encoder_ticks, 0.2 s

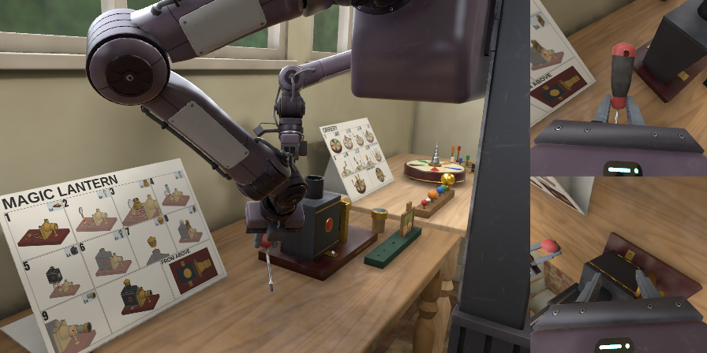R joints 67 49 -89 85 -72 10 -88, 435 -207 982, -23 33 -92, 48 -78 -40, 62. L joints 62 38 -132 115 15 -45 -108, 338 29 919, 47 -40 -79, -68 -73 -4, 26. Torso joints 921. Base. Camera -179 750 1292, 57 -78 -25, -81 -59 2
2808,2611,1035,3019,1227,2161,1047,62,2754,2485,551,3352,2217,1531,818,26,921,0,0,2048

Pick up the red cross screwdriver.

2817,2537,1018,2977,1230,2261,1015,62,2751,2489,541,3349,2250,1543,783,0,921,0,0,2048
